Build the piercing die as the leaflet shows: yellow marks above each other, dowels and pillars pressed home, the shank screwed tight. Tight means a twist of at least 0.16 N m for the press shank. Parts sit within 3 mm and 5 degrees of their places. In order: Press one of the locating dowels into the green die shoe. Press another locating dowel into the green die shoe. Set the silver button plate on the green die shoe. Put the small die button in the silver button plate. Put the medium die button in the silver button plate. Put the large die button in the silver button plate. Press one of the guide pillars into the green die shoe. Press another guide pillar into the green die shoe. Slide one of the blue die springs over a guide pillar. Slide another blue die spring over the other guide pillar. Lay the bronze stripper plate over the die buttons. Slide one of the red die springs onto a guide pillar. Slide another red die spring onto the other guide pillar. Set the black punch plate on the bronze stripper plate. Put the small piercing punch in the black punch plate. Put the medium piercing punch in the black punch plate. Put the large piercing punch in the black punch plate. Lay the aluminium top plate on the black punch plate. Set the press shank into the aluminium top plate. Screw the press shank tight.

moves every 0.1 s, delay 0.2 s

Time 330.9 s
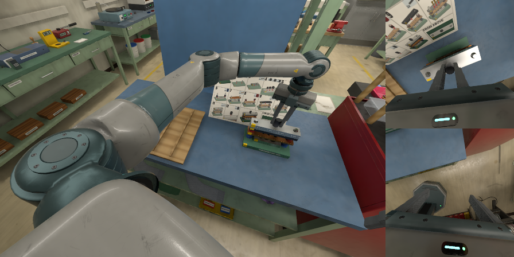C549 R617607252500600500574500433128e651575184 L595625362500600500568500426027e509561366 E542548

L498499500500577500500
L498499500500577500500
L498499500500577500500
L498499500500577500500
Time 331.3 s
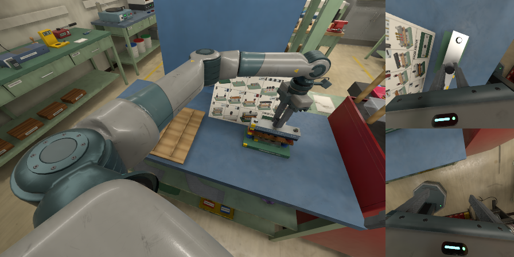C549 R617607252500600500574500433128e652575184 L595625362500600500492500400027e509560366 E542548

L498499500500577500500
L498499500500577500500
L498499500500577500500
L498499500500577500500
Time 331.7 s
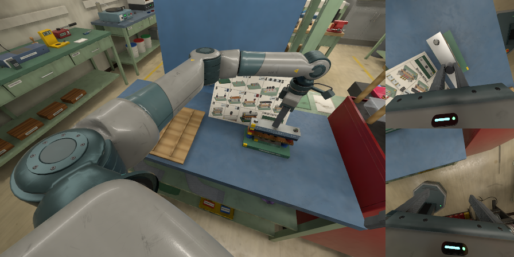C549 R617607252500600500574500433128e651575184 L595625362500600500422500438027e509559366 E542548

L498499500500577500500
L498499500500577500500
L498499500500577500500
L498499500500577500500
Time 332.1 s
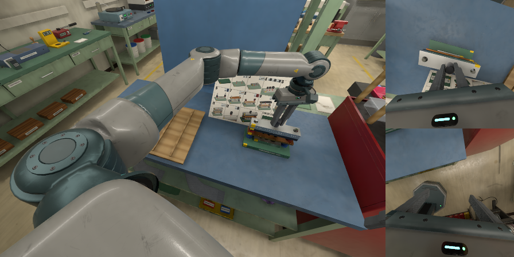C549 R617607252500600500574500433128e652575184 L595625362500600500401500515027e509559366 E542548

L498499500500577500500
L498499500500577500500
L498499500500574500500
L498499500500555500500
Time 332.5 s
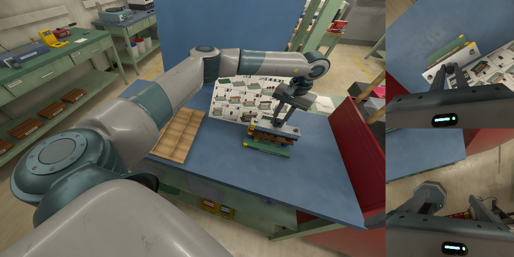C549 R617607252500600500574500433128e651575184 L595625362500600500444500583027e509558366 E542548

hold
hold
hold
hold
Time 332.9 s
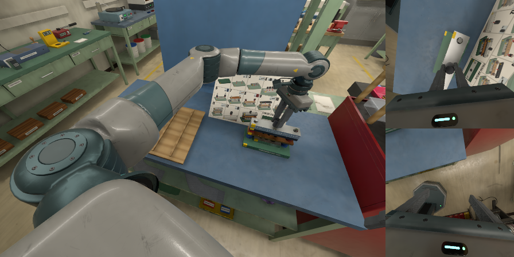C549 R617607252500600500574500433128e652575184 L595625362500600500487500599027e509558366 E542548

hold
L498499500500500500514
L498499500500500500508
hold
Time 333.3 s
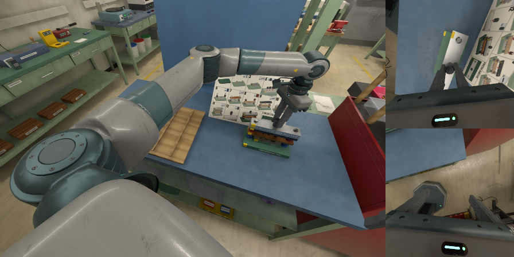C549 R617607252500600500574500433128e652575184 L595625362500600500488500599038e509558367 E542548

hold
hold
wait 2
L499499500500478500500
L499499500500455500500
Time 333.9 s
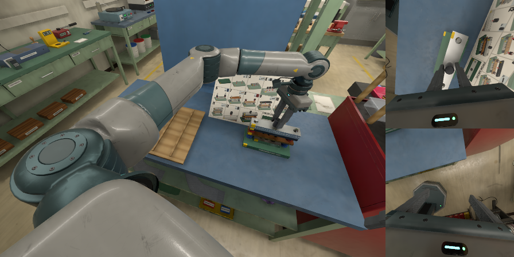C549 R617607252500600500574500433128e652575184 L595625362500600500488500599035e509558366 E542548

L499499500500435500500
L499499499500427500500
L498499499500424500500
L498499499500423500500
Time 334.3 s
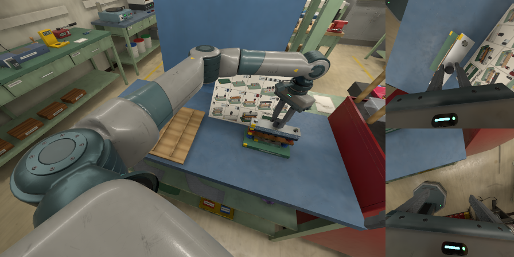C549 R617607252500600500574500433128e652575184 L595625362500600500446500584035e509558366 E542548

L498499500500423500500
L498499500500423500500
L498500500500423500500
L499500499500423500500
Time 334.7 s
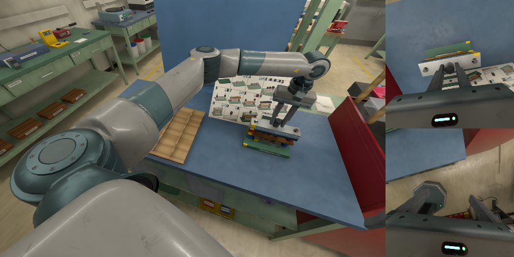C549 R617607252500600500574500433128e652575184 L595625362500600500402500518035e509559366 E542548

L499499499500423500500
L499499499500423500500
L498499500500423500500
L498499500500423500500
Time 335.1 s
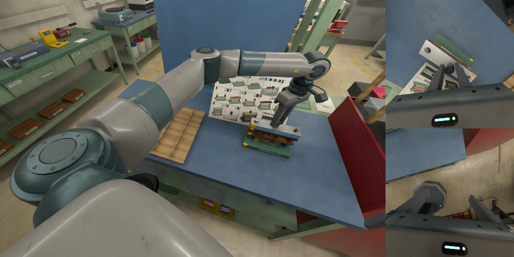C549 R617607252500600500574500433128e652575184 L595625362499600500420500441035e510560366 E542548

L498499500500423500500
L498499500501423500500
L498499500501423500500
L499499500501423500500
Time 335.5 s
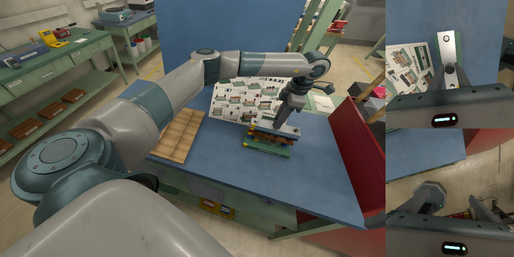C549 R617607252500600500574500433128e652575184 L595625362499600499489499401035e509561366 E542548

L499499500500423500500
L499499500500423500500
L499499499500423500500
L498499499500423500500
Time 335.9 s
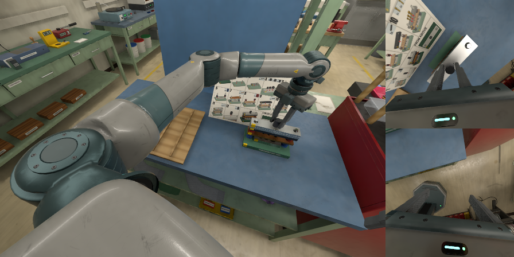C549 R617607252500600500574500433128e652575184 L595625362500600500565500424035e509562366 E542548

L498499499501423500500
L498499500501423500500
L499499500500423500500
L499499500500423500500
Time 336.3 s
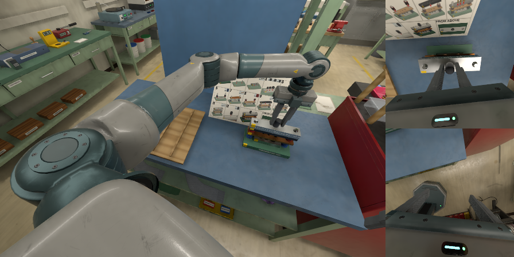C549 R617607252500600500574500433128e652575184 L595625362500600500600500496035e509563366 E542548

L499499500500422500500
L498499500500426500500
L498499500500445500500
hold
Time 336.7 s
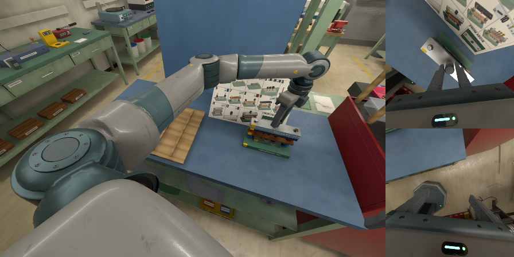C549 R617607252500600500574500433128e652575184 L595625362500600500571500571035e509565366 E542548

hold
hold
hold
hold
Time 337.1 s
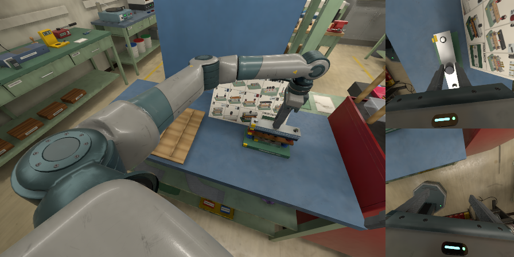C549 R617607252500600500574500433128e652575184 L595625362500600500540500592035e509565366 E542548

L499499499500500500466
hold
hold
hold
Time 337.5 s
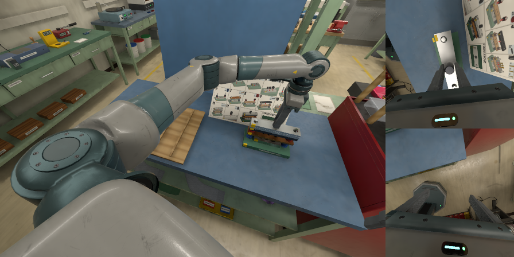C549 R617607252500600500574500433128e652575184 L595625362500600500540500592027e509565366 E542548

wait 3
L499499500500523500500
L499499500500545500500
L499499500500565500500
L498499500500573500500
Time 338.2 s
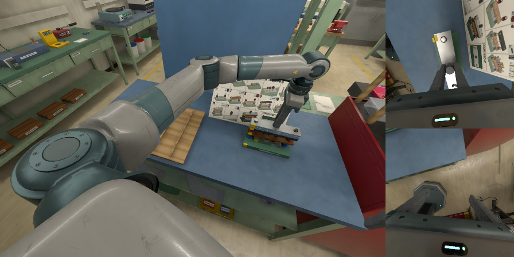C549 R617607252500600500574500433128e652575184 L595625362500600500549500587027e510565366 E542548

L498499500500576500500
L498499499500576500500
L498499499500577500500
L498499499500577500500
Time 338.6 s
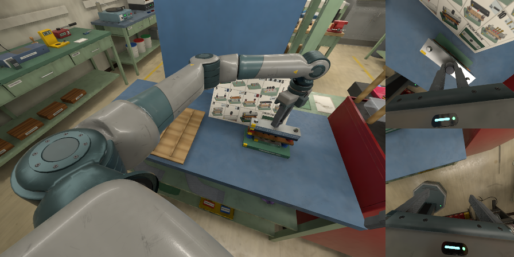C549 R617607252500600500574500433128e652575184 L595625362500600500595500530027e509563366 E542548

L498499500500577500500
L498499500499577500500
L498499500499577500500
L498499500500577500500
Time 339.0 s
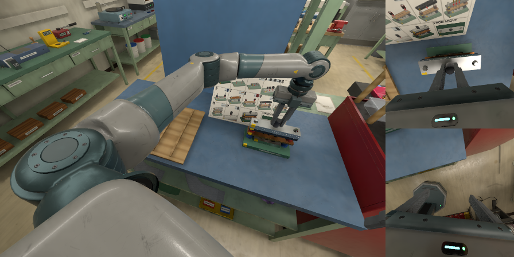C549 R617607252500600500574500433128e652575184 L595625362500600500587500451027e509562366 E542548

L498499499500577500500
L498499500500577500500
L498499500500577500500
L498499500500577500500
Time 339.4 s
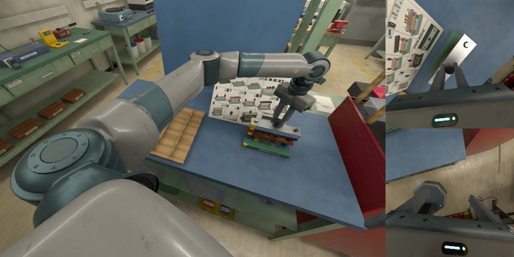C549 R617607252500600500574500433128e651575184 L595625362500600500513500401027e509561366 E542548

L498499500500577500500
L498499500500577500500
L498499500500577500500
L498499500500577500500
